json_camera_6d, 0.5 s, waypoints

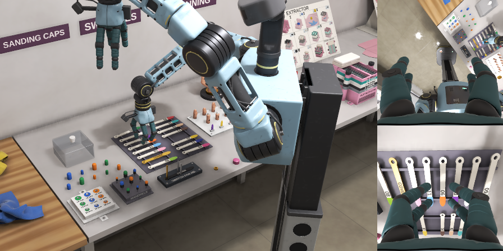R -175 44 1968, -2 84 54, -58 -45 68, 33, tips 19 -24 131, 19 25 131, -19 24 131, -19 -24 131. L -190 -183 1264, -3 84 55, 8 -54 84, 112, tips 19 66 131, 19 -66 131, -19 -66 131, -19 66 131. Base. Camera 1168, 3 -84 -55
{"right": {"position": [-0.175, 0.044, 1.968], "rotation": [-0.812, 0.302, -0.500, -0.584, -0.451, 0.675], "gripper": 0.033, "thumb": [0.019, -0.024, 0.131], "index": [0.019, 0.025, 0.131], "middle": [-0.019, 0.024, 0.131], "ring": [-0.019, -0.024, 0.131]}, "left": {"position": [-0.190, -0.183, 1.264], "rotation": [-0.996, -0.067, 0.052, 0.080, -0.543, 0.836], "gripper": 0.112, "thumb": [0.019, 0.066, 0.131], "index": [0.019, -0.066, 0.131], "middle": [-0.019, -0.066, 0.131], "ring": [-0.019, 0.066, 0.131]}, "base": [0.000, 0.000, 0.000]}

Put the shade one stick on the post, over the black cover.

{"right": {"position": [-0.222, 0.026, 2.025], "rotation": [-0.811, 0.300, -0.503, -0.584, -0.460, 0.668], "gripper": 0.033, "thumb": [0.019, -0.024, 0.131], "index": [0.019, 0.025, 0.131], "middle": [-0.019, 0.025, 0.131], "ring": [-0.019, -0.024, 0.131]}, "left": {"position": [-0.190, -0.183, 1.264], "rotation": [-0.996, -0.067, 0.052, 0.080, -0.544, 0.835], "gripper": 0.112, "thumb": [0.019, 0.066, 0.131], "index": [0.019, -0.066, 0.131], "middle": [-0.019, -0.066, 0.131], "ring": [-0.019, 0.066, 0.131]}, "base": [0.000, 0.000, 0.001]}
